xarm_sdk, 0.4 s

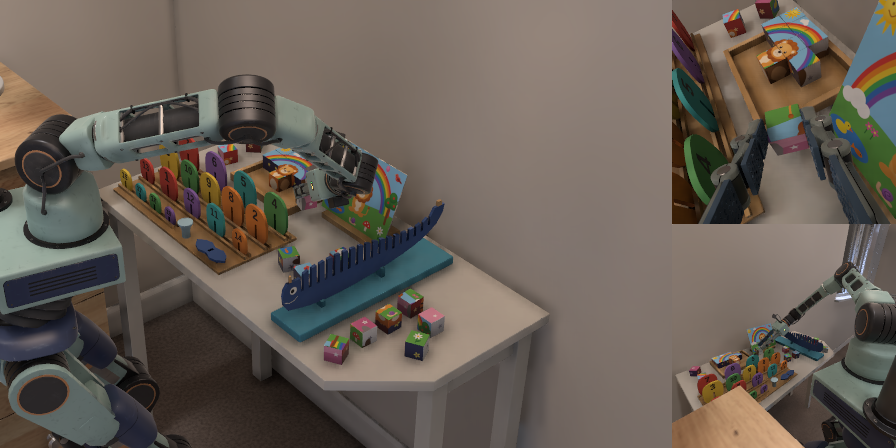R 561 103 90, 4 80 -59, 100 -5 0, 35. Base. Camera -292 -1671 1312, 38 74 -55, 89 -45 1
arm.set_servo_cartesian([560.8, 103.4, 90.0, -179.5, -53.7, 86.7])
arm.set_gripper_position(215)
base.move(0.0, 0.0, 0.0)

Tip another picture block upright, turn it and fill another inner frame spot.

arm.set_servo_cartesian([561.2, 103.5, 55.0, -179.5, -53.6, 86.4])
arm.set_gripper_position(154)
